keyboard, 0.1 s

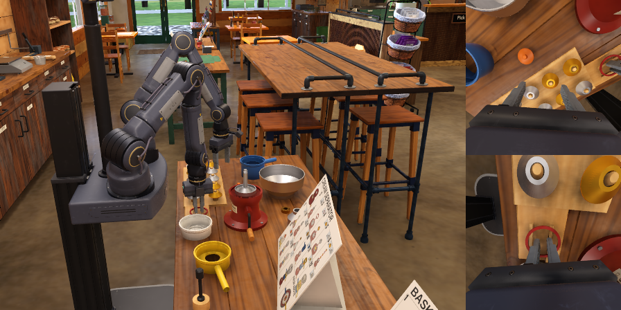R -147 832 1528, 0 100 0, 96 0 28, 13. L -58 720 1735, 0 100 0, -55 0 -83, 72. Base. Camera 1602, -1 37 93, 100 2 0

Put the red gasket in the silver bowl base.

R> z25
